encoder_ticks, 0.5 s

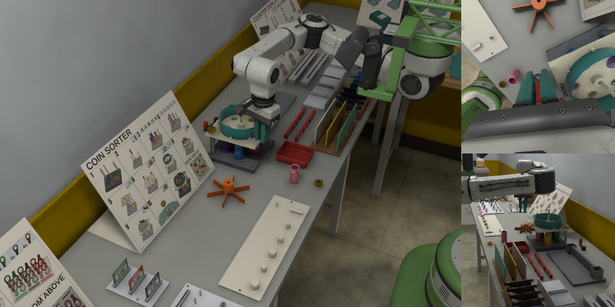R joints 16 97 -88 97 -83 91 7, 718 267 165, 0 0 -100, 96 -27 0, 14. Torso joints 331. Base. Camera 228 1434 1098, 36 -70 -62, -89 -45 -1
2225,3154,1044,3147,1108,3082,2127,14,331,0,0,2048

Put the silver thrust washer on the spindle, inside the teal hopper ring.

2307,3189,1075,3027,1137,3131,1933,8,331,0,0,2048
